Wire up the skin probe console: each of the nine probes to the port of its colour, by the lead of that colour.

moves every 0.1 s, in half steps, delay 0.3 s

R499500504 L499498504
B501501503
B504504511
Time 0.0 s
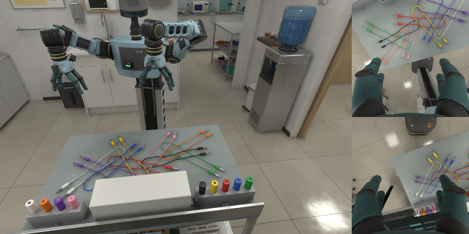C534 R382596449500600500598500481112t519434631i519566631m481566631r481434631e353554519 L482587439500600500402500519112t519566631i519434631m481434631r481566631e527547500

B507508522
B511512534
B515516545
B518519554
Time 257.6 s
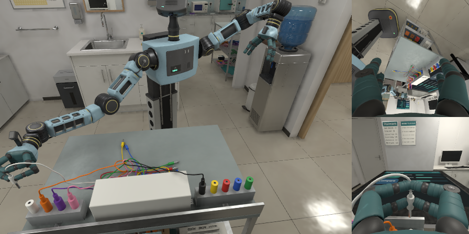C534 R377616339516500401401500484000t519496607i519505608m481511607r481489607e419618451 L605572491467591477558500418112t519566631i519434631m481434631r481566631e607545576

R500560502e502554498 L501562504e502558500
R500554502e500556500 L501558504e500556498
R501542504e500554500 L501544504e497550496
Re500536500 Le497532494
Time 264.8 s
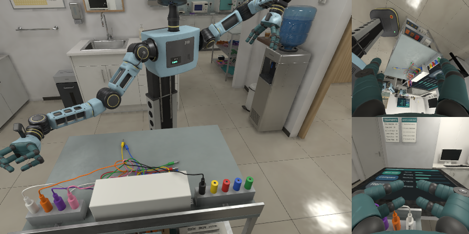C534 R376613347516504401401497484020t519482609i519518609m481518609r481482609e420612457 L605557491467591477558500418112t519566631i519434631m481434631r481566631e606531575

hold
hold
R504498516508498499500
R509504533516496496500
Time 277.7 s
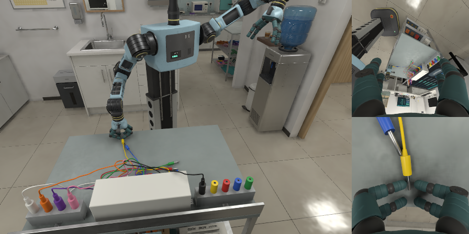C534 R425680460500600499402500479009t519488609i519513609m481513609r481487609e420609535 L605552492467591476558500418112t519566631i519434631m481434631r481566631e607525575

Rt500499500i500501500m500495500r500505500
Rt500501499i500499499m500497500r500503500
Rt500507494i500489491m500491492r500509492
Rt500514488i500480481m500483482r500517482
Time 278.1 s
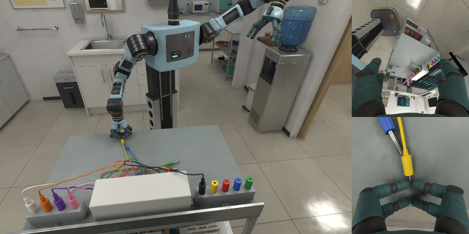C534 R425680460500600499402500479002t519492610i519510610m481508609r481492609e420609535 L605552492467591476558500418112t519566631i519434631m481434631r481566631e607525575

Rt500515486i500478476m500480476r500520476
Ri500480479m500481479r500519479
Rt500514487i500479478m500481479r500519480
R498502502r500519480
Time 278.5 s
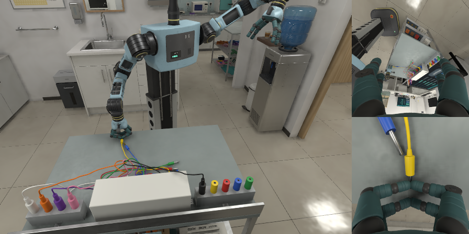C534 R425680460500600499402500479000t519494607i519507608m481505607r481495607e420609535 L605552492467591476558500418112t519566631i519434631m481434631r481566631e607525575

R489500510t500515486i500478476m500480478r500519479
R480500517e510496515
R471500524e521498521
R467500527e523498521
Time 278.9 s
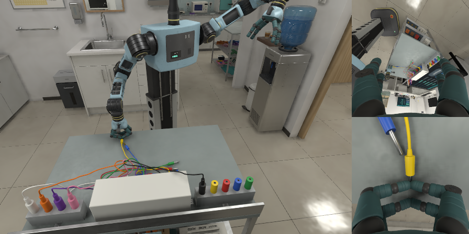C534 R425680460500600499402500479000t519494607i519507608m481505606r481496606e420608535 L605552492467591476558500418112t519566631i519434631m481434631r481566631e607525575

R469500524e519496520
R471500522e516496516
R480500515e512498511
R489500510
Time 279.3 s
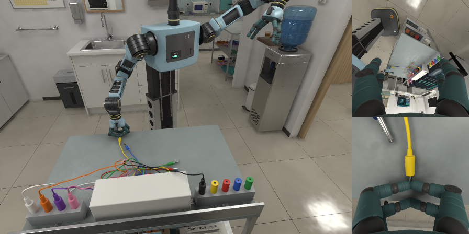C534 R421680464500600499402500479000t519494608i519507608m481504606r481496606e423608538 L605552492467591476558500418112t519566631i519434631m481434631r481566631e607525575

hold
hold
hold
hold
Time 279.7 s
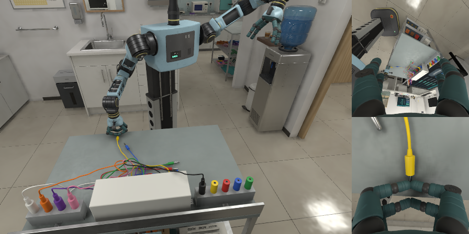C534 R418680466500600499402500479000t519493608i519507608m481504606r481496606e425607540 L605552492467591476558500418112t519566631i519434631m481434631r481566631e607525575

R498502500
hold
R500502500
hold
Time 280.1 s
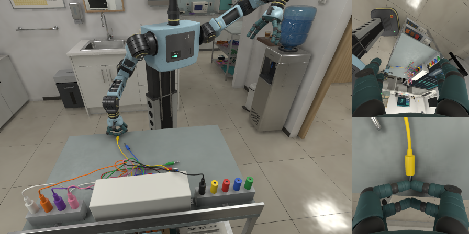C534 R418680466500600499402500479000t519493608i519507608m481504606r481496606e425607540 L605552492467591476558500418112t519566631i519434631m481434631r481566631e607525575

hold
R498504500t500512490i500479475m500480477r500520478
R498502500
hold
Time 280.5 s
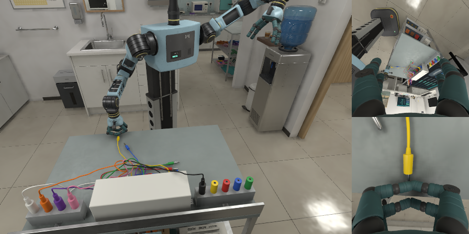C534 R418680466500600499402500479000t519497604i519505608m481504606r481496606e425607540 L605552492467591476558500418112t519566631i519434631m481434631r481566631e607525575

hold
hold
hold
Rt500511490i500480475m500481478r500519478
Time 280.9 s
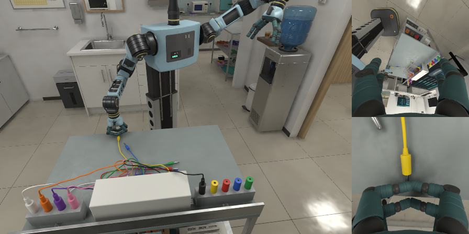C534 R418680466500600499402500479000t519497604i519505608m481504606r481496606e425607540 L605552492467591476558500418112t519566631i519434631m481434631r481566631e607525575

Rt500505495i500486483m500487486r500513486
Rt500493501i500501495m500502497r500498497
Rt500484504i500514501m500515502r500485502
Rt500483505i500516502m500516503r500484503
Rt500486505i500513503r500487504
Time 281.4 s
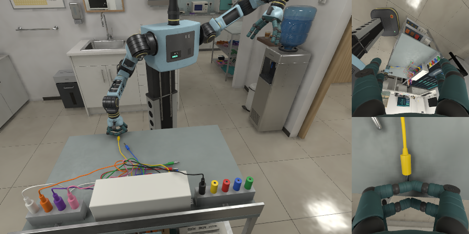C534 R418680466500600499402500479000t519495603i519505607m481505606r481495606e425607540 L605552492467591476558500418112t519566631i519434631m481434631r481566631e607525575

Rt500490504i500506502m500506502
Rr500498501
R500506498t500494504
R502486498502498502500i500499500m500499500r500501500
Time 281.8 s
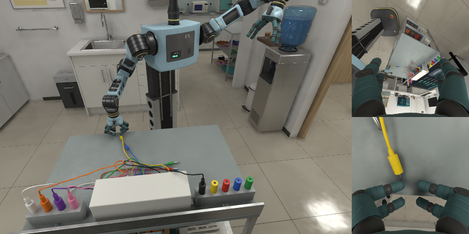C534 R418679466500600499402500479020t518483607i519519609m481519609r481481609e425607541 L605552492467591476558500418112t519566631i519434631m481434631r481566631e607525575

R503460495502496502500t500495505e506504501
R509424481502488502500e503508492
R516402468502480500500t500502500r500501500e487510476
R519410449502468500500t500504498i500499500m500499500r500501500
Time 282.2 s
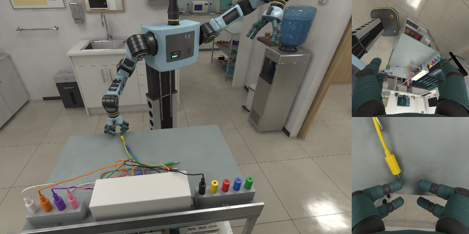C534 R418678466500600499402500479024t518479609i519520610m481520609r481480609e425607541 L605552492467591476558500418112t519566631i519434631m481434631r481566631e607525575

R520438441500464500500t500504498
R514482454500472500500
R507518475500484500500
R501528492
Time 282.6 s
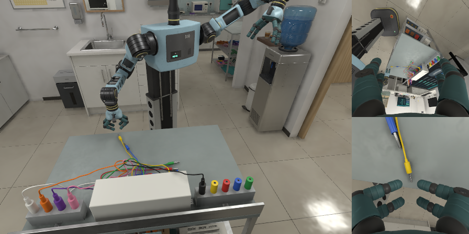C534 R421663459500600500407500464022t518480610i519519609m481519609r481482609e421609535 L605552492467591476558500418112t519566631i519434631m481434631r481566631e607525575

hold
hold
hold
hold
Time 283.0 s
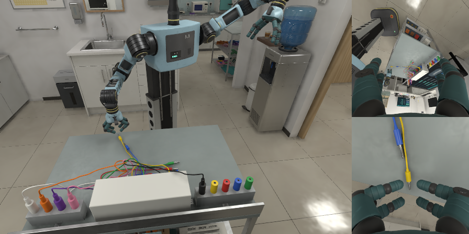C534 R422665455500600500409500458021t518481610i519518609m481518609r481482609e419610532 L605552491467591477558500418112t519566631i519434631m481434631r481566631e607525575

hold
R505514493495496497500
R514530486491492495500
R521548477485488492500
R524558472483488490500
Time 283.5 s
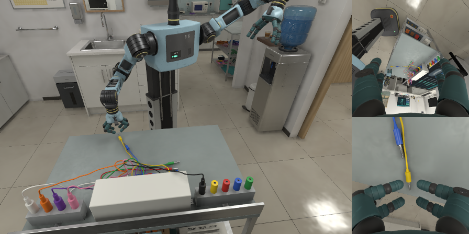C534 R422665455500600500409500458021t518481610i519518609m481518609r481482609e420610532 L605552492467591477558500418112t519566631i519434631m481434631r481566631e607525575

R519556477485490492500
R512548486
R505536495
R500528500
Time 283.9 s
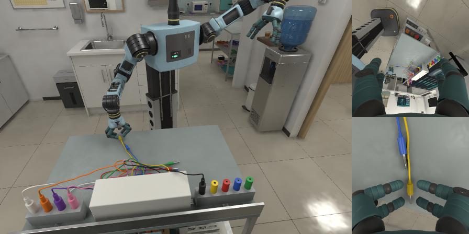C534 R426674451505600492412500452021t518481610i519518609m481518609r481482609e421612532 L605552492467591476558500418112t519566631i519434631m481434631r481566631e607525575

hold
R498508502
hold
Rr500500501
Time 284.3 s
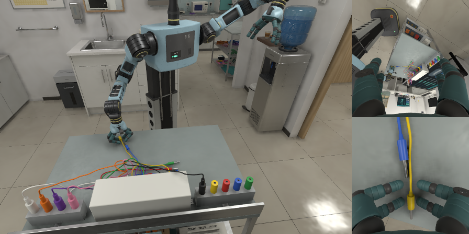C534 R427680450506599490413500450021t518481610i519518609m481518608r481482608e423613531 L605552492467591476558500418112t519566631i519434631m481434631r481566631e607525575

hold
Rm500501502
Rt500506499i500495499m500496501r500504501
hold
Ri500495500r500504501
R498504500t500505500i500495500m500496501r500504501
Rt500505500i500495500m500501501r500499501
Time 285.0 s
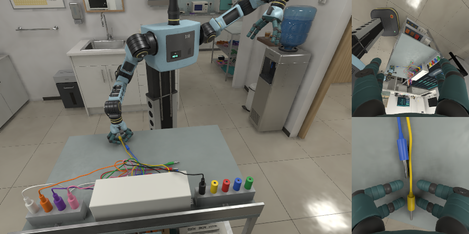C534 R427680450506599490413500450016t518484609i519516609m481516608r481484608e423613531 L605552492467591476558500418112t519566631i519434631m481434631r481566631e607525575

Ri500495500
Rt500505500i500495500m500502501
Rt500505500i500495500
Rt500502500i500497500
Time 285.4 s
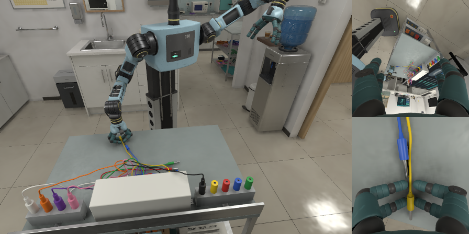C534 R427680450506599490413500450006t518489609i519511609m481513608r481487608e423614531 L605552492467591476558500418112t519566631i519434631m481434631r481566631e607525575

Rt500504496i500492494m500492496r500508496
Rt500511489i500483483m500482487r500518487
Rt500516483i500477473m500476477r500524477
Rr500523477
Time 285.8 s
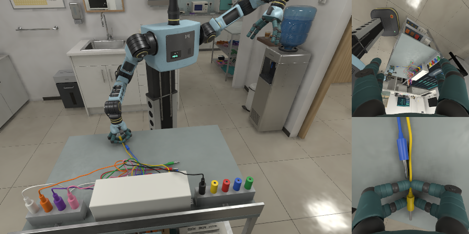C534 R427680450506599490413500450000t518494609i519508610m481514607r481486607e423614531 L605552492467591476558500418112t519566631i519434631m481434631r481566631e607525575

hold
R498494500498498500500m500478478
R498478500
R502464498490486503500
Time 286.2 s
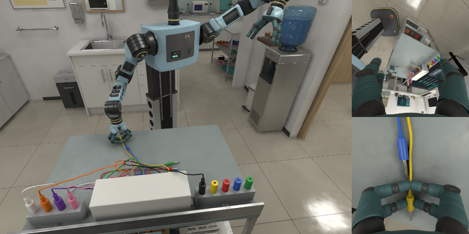C534 R427680450506599490413500450000t518495607i519506608m481511606r481489607e423614531 L605552492467591476558500418112t519566631i519434631m481434631r481566631e607525575

R505456495477470511500
R514456488465452523500
R526458480458442534500e519472550
R534462471458438544500e526482541
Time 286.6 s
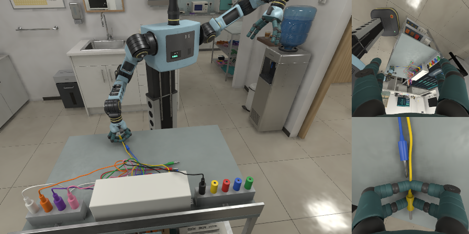C534 R427676449505599487415497447000t518495607i519506608m481511606r481489607e423611533 L605552491467591477558500418112t519566631i519434631m481434631r481566631e607525575

R541466464458438550500e524490531
R547468459463438556500
R550470455468438559500
R554472452472438562500
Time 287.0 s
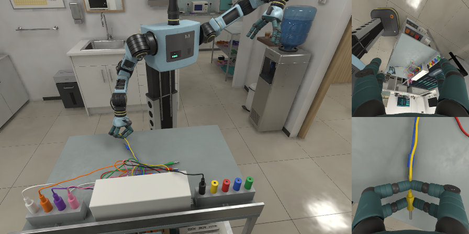C534 R430670446495594468436472428000t518495607i519506608m481511606r481489607e425608539 L605552492467591476558500418112t519566631i519434631m481434631r481566631e607525575

R556474450475440566500
R559474447479442569500
R561474445484444571500
R565472443488444572500
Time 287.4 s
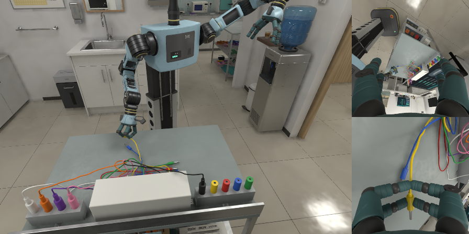C534 R438665438481582446480442421000t518495607i519506608m481510607r481489607e426608540 L605552492467591476558500418112t519566631i519434631m481434631r481566631e607525575

R565472443492446574500
R567472442494446575500
R568472440496448575500e494538410
R570472440500450577500
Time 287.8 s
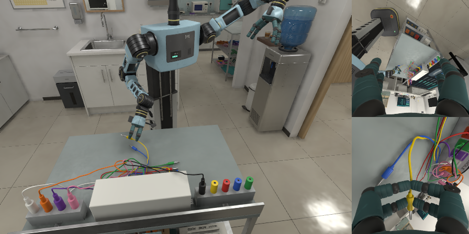C534 R449660428472565430532437429000t518495607i519505608m481510607r481489607e427614533 L605552492467591476558500418112t519566631i519434631m481434631r481566631e607525575

R572472440502452576500
R573472442505452578500
R573470442505454578500
R575470441507454580500
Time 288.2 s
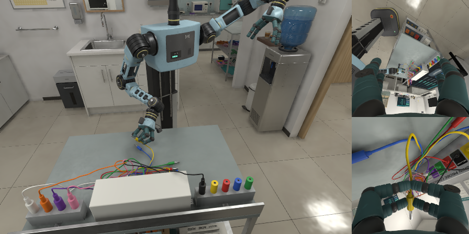C534 R461655418469550419575460447000t518495607i519505608m481510607r481489607e426621518 L605552492467591476558500418112t519566631i519434631m481434631r481566631e607525575

R577470441507456580500
R577468441507456582500
R575468441507458582500
R575468443507458582500
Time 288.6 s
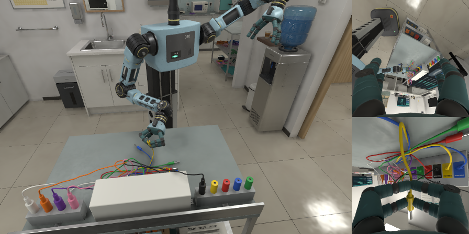C534 R476650406472537411596509473000t519495607i519505608m481511607r481489607e430627499 L605552492467591476558500418112t519566631i519434631m481434631r481566631e607525576

R575468445507460582500
R575468445505460582500
R575468447503462582500
R574468447504462584500
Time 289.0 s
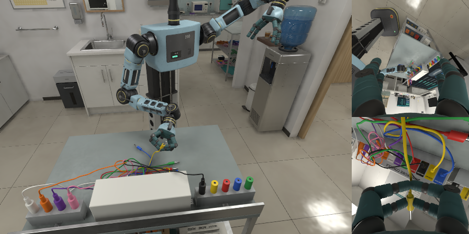C534 R487645397477529407587549494000t519495607i519505608m481511607r481489607e434627488 L605552491467591476558500418112t519566631i519434631m481434631r481566631e607525576

R574468449502464585500
R572468452500466585500
R572470454498466585500
R571470456498468587500
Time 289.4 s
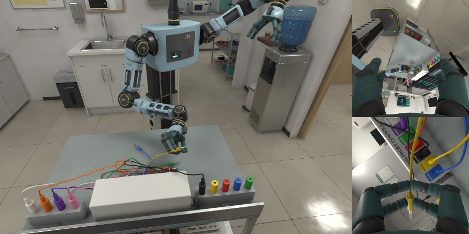C534 R501639388485523404553584512000t519495607i519505608m481511607r481489607e440626475 L605552492467591476558500418112t519566631i519434631m481434631r481566631e607525576

R569470456496470587500
R565472459494472588500
R563474459492474588500
R561476461490476588500
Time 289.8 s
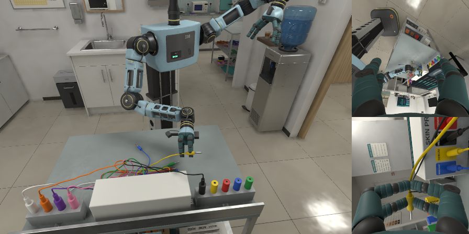C534 R513634379494517402502599516000t519495607i519505608m481511607r481489607e447622464 L605552492467591476558500418112t519566631i519434631m481434631r481566631e607525576

R560476464488478588500
R556480466486482589500e540462456
R550482469486484589500
R544486470486486589500
